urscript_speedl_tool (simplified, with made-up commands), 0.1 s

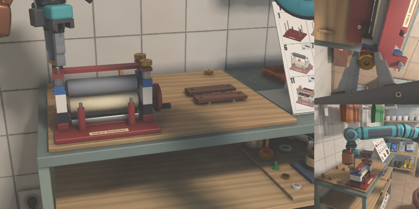R -225 221 883, 1 100 0, 61 -1 -79, 27. Camera 1149, 0 35 94, 100 1 0

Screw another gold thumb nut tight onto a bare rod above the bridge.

speedl(in_tool([-0.002, 0.003, 0.001, -0.01, 0.01, 2.07]), a=5)
rq_move(206)
